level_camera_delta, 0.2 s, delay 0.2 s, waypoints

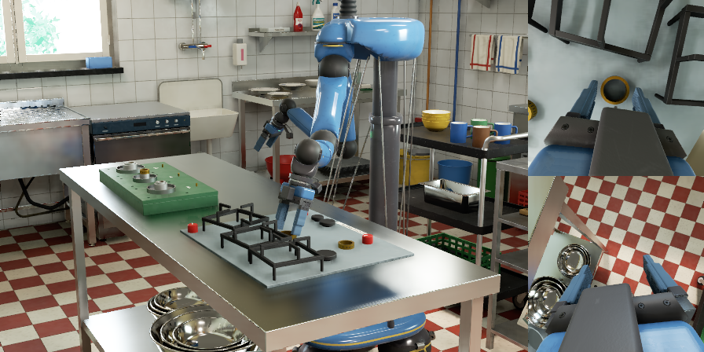R -9 615 3247, -48 82 30, 52 0 85, 94. L 60 614 1989, -27 94 -21, -62 0 78, 65. Base. Camera 650, 0 23 97, 100 1 0

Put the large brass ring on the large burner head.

R500500500500500500500 L500510500 B500500500
